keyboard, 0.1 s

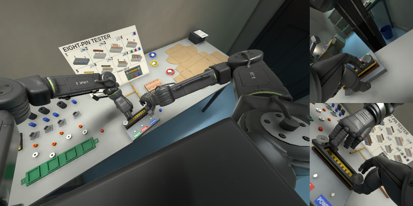R -43 546 305, 0 100 -1, -76 1 65, 37, tips 13 15 104, 20 65 105, 6 65 105, -8 34 55, -18 32 49. L -154 549 258, 1 100 -1, -71 1 70, 42, tips 13 -12 105, 20 -67 105, 5 -66 105, -8 -34 55, -18 -33 50. Base. Camera 1434, 0 86 51, 100 0 0

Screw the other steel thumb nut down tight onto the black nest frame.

R> d1 f1 q4 x6 thumb 0 6 0 index 0 -3 0 middle 0 -3 0 ring -1 0 -1
